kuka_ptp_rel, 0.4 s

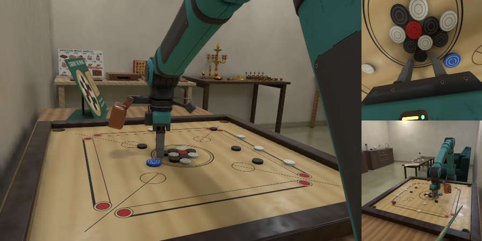R joints 0 23 94 0 63 -77, 843 5 14, 0 0 -100, -98 22 1, 45. Base. Camera 107 215 289, 91 -34 -23, -33 -94 5

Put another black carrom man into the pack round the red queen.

PTP_REL {A1 -1.37, A2 1.57, A3 -4.47, A4 0.01, A5 2.91, A6 5.96}
